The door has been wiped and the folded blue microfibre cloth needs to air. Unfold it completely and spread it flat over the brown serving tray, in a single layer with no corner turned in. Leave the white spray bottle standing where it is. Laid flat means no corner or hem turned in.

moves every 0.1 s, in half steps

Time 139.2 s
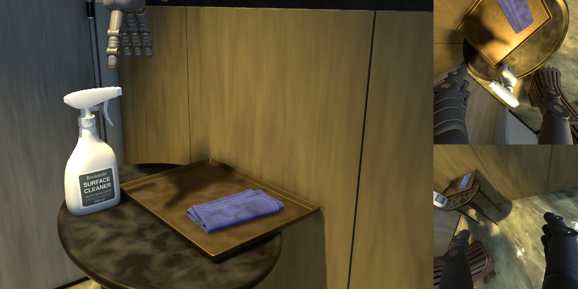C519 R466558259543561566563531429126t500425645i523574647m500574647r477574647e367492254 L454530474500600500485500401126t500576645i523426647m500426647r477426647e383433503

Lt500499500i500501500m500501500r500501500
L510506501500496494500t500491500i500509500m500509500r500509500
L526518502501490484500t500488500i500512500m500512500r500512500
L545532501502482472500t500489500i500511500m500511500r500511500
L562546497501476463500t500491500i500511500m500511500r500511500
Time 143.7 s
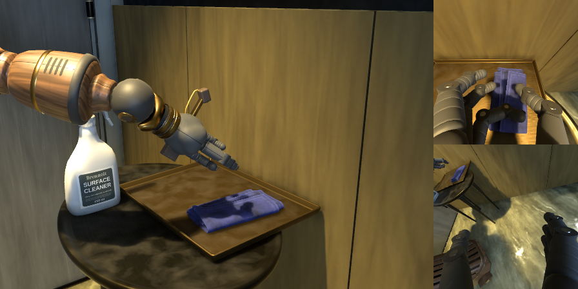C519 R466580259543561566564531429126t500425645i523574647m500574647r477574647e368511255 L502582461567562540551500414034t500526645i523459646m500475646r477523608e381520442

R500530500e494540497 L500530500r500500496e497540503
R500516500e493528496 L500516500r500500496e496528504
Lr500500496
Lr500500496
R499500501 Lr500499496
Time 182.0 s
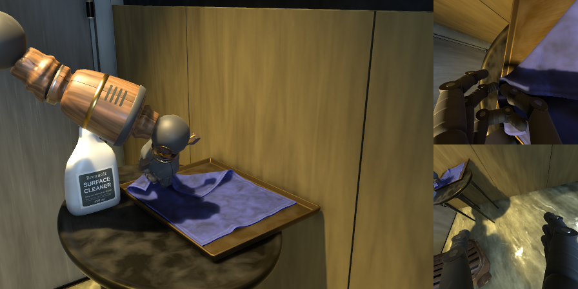C519 R466583259543562566563531429126t500425645i523574647m500574647r477574647e367517254 L462603497475564573549573453002t500498639i523461647m500479646r477522597e405519442

Lm500491501
Li500499500m500491500
hold
hold
hold
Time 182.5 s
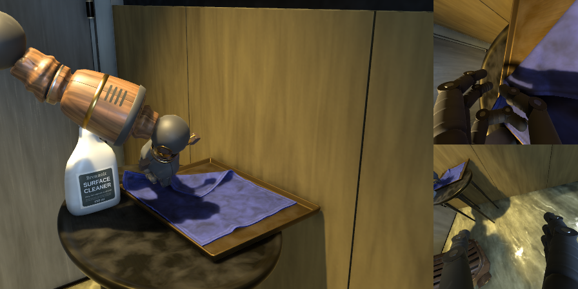C519 R466583259543562566564531429126t500425645i523574647m500574647r477574647e367517254 L462603497475564573549573453009t500497638i523459647m500470646r477522597e405519442

hold
hold
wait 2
L501480499500496500500
L508460494499492499500
L529456478497492494500
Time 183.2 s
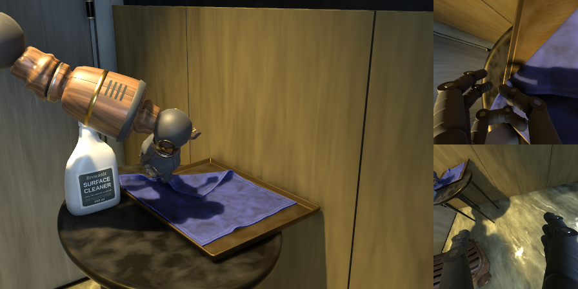C519 R466583259543562566564531429126t500425645i523574647m500574647r477574647e367517254 L462598496473564572551573454010t500497638i523459647m500469646r477522597e404519443

L551460460495494487500
L566468446494498483500
L570482442492502482500
L568492443490504472500
L563502446486506462500
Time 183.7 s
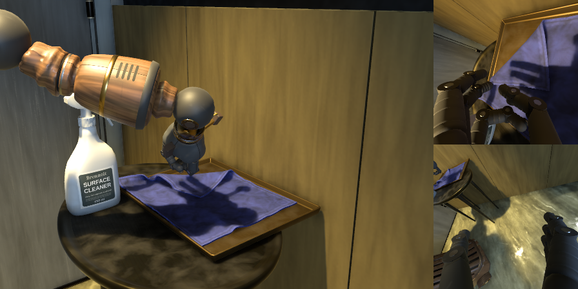C519 R466583259543561566563531429126t500425645i523574647m500574647r477574647e367517254 L480592482485573567563559450010t500496638i523459647m500469646r477522597e408519438

L556510448481508453500
L552516452479510446500
L550520454478510444500
L548520457478510447500
L538516464483508457500
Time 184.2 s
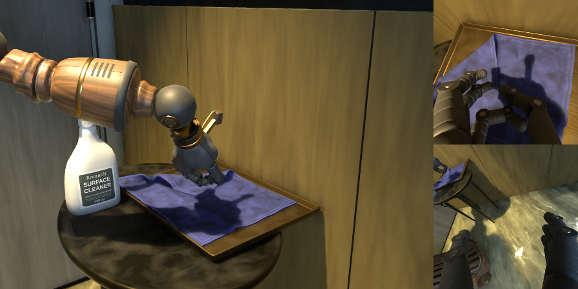C519 R466583259543561566564531429126t500425645i523574647m500574647r477574647e367517254 L495596468528582551576514437010t500496638i523459647m500469646r477522597e397523439

L526512475489506468500
L512506487494504483500
hold
hold
hold
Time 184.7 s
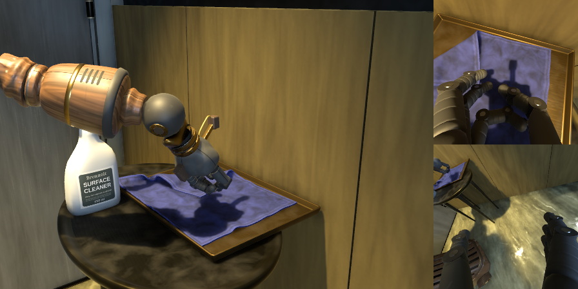C519 R466583259543561566564531429126t500425645i523574647m500574647r477574647e367517254 L499598465541579545575499434010t500496638i523459647m500469646r477522597e394524439

hold
Lt500510505m500506500
Lt500516506
L500500500t500516505m500506500
Lt500515503
Lt500515502
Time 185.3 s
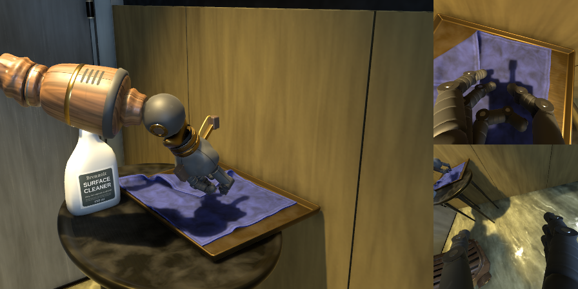C519 R466583259543561566564531429126t500425645i523574647m500574647r477574647e367517254 L499598465541579545575499434020t500513643i523459647m500475646r477522597e394524439

Lt500515502
hold
hold
hold
hold
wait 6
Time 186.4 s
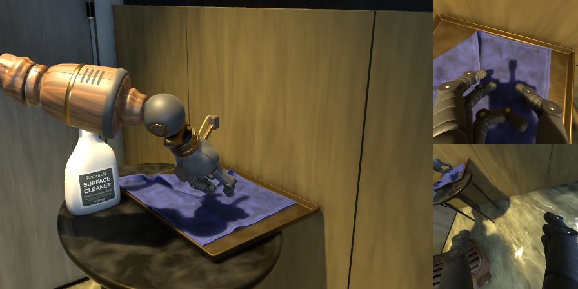C519 R466583259543561566564531429126t500425645i523574647m500574647r477574647e367517254 L499598465541579545575499434033t500526645i523459647m500476646r477522597e394524439

L500512500
L500524500
L500526500
L500522500
L500520500
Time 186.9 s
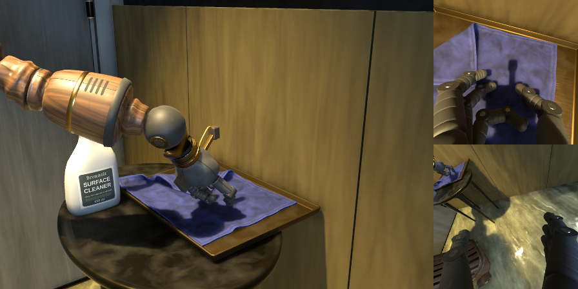C519 R466583259543562566563531429126t500425645i523574647m500574647r477574647e367517254 L499604465541579545575499434033t500526645i523459647m500476646r477522597e396524437

L500518500
L500510500
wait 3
L499502501t500501500
L503502497
L509502487
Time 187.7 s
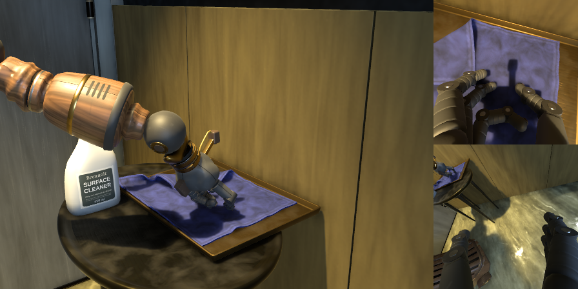C519 R466583259543561566564531429126t500425645i523574647m500574647r477574647e367517254 L499606464541579545575499434033t500526645i523459647m500476646r477522597e398524436

L515502478t500502500
L517504475
L517504475500500500500t500503501
L517502475
L513502482
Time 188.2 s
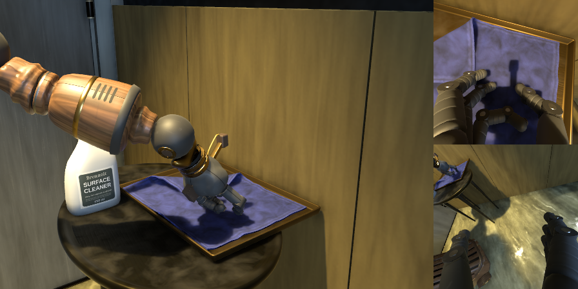C519 R466583259543561566564531429126t500425645i523574647m500574647r477574647e367517254 L504606458541579545575499434033t500526645i523459647m500476646r477522597e403523431

hold
Lt500502501
L499504499
Lt500501501
L500490500
L499472501t500500501
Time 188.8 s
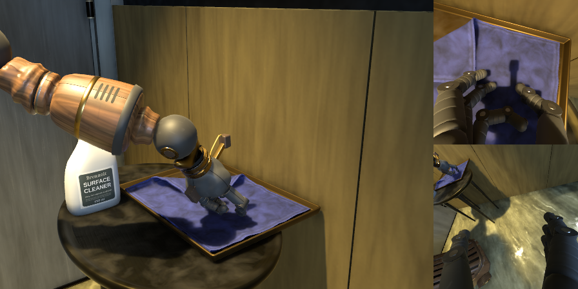C519 R466583259543561566564531429126t500425645i523574647m500574647r477574647e367517254 L505605457541579545575498434034t500527646i523459647m500476646r477522597e403523431

L497466519501498501500t500499500
L491472549506492503500
L486484569507490504500
L492494547t500500499
L496500516501498501500
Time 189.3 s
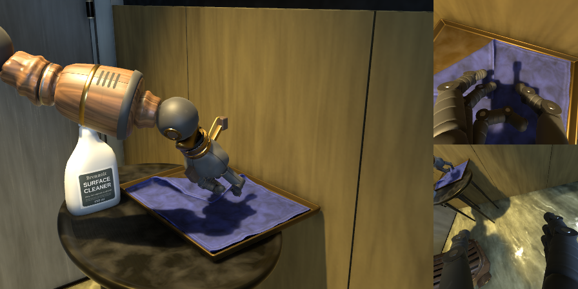C519 R466583259543561566564531429126t500425645i523574647m500574647r477574647e367517254 L503599468537578550578502438033t500526646i523459647m500476646r477522597e401522437

L499498499500498500500
L500498497
hold
hold
L497500519501498501500
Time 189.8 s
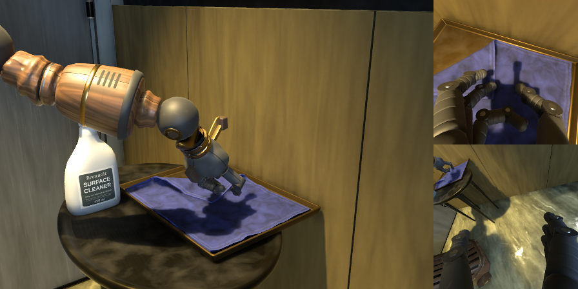C519 R466583259543561566564531429126t500425645i523574647m500574647r477574647e367517254 L503599468537578550579502439033t500526645i523459647m500476646r477522597e402522437

L491500543501496501500
L488500557504492501500
L488504560506490503500
L492516541506492503500
L497530519
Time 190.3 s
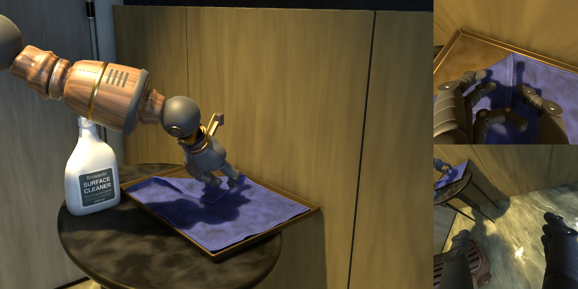C519 R466583259543562566564531429126t500425645i523574647m500574647r477574647e367517254 L500601481532577556583506444033t500527645i523459647m500476646r477522597e404520441

L500526503500500500500
L500510500
hold
hold
L500502500
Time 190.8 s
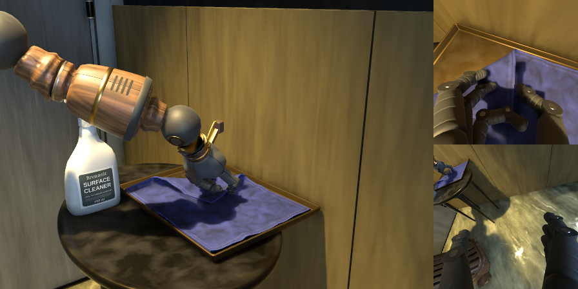C519 R466583259543561566564531429126t500425645i523574647m500574647r477574647e367517254 L500604482532577556583506444033t500527645i523459647m500476646r477522597e407519440

L500502500
hold
hold
Lt500491500m500507501
Lt500482496m500513496
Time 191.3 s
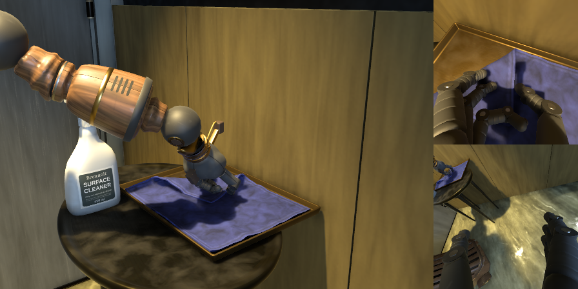C519 R466583259543561566564531429126t500425645i523574647m500574647r477574647e367517254 L500605482532577556583506444027t500523645i523459647m500478647r477522597e407519440

Lt500482496m500513496
Lt500482495m500513495
Lt500484495m500512495
Lt500486495m500511495
Lt500489496m500511495
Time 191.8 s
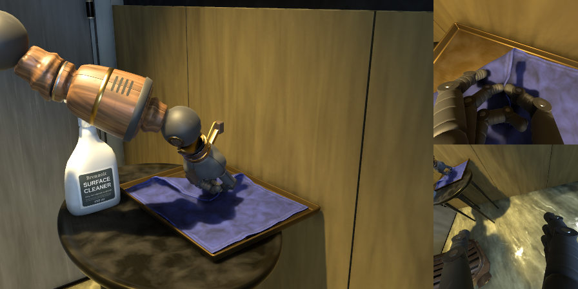C519 R466583259543561566564531429126t500425645i523574647m500574647r477574647e367517254 L500605482532577556583506444000t500506642i523459647m500489643r477522597e407519440

Lm500511495
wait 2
L500480503
L498460509
L497446524503500503500
L496444543505500507500
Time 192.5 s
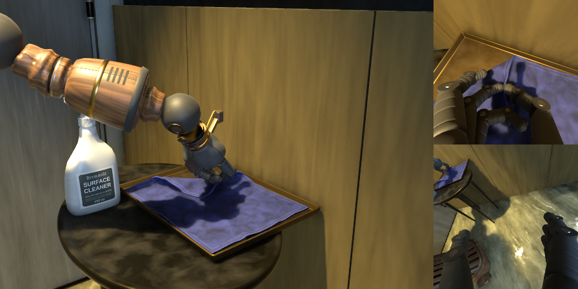C519 R466583259543561566564531429126t500425645i523574647m500574647r477574647e367517254 L500597484531577556583507444000t500505642i523459647m500488643r477522597e403519444

L497454560509500514500
L495472568511500518500
L496496572509500514500
L495516571506500508500m500511495
L495530558
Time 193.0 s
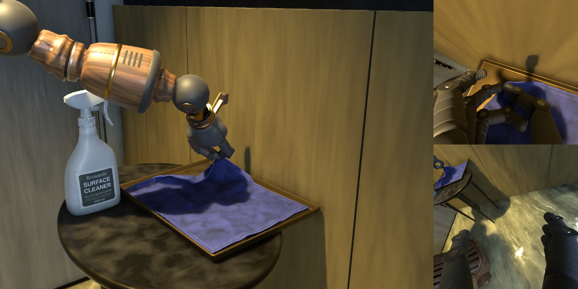C519 R466583259543561566563531429126t500425645i523574647m500574647r477574647e367517254 L499593503522575562581521445000t500505642i523459647m500488643r477522597e409514451

L495534544
L494530530
L498522520
L499512510
hold
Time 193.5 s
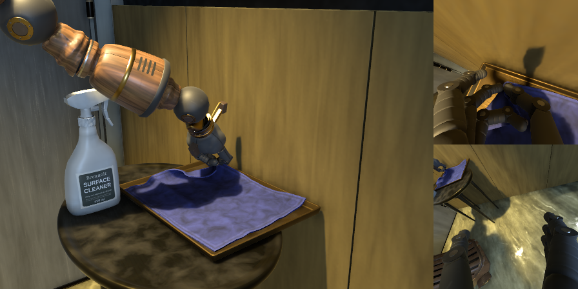C519 R466583259543562566563531429126t500425645i523574647m500574647r477574647e367517254 L498600511522575562581522445000t500505642i523459647m500488643r477522597e417510450

hold
hold
hold
hold
hold
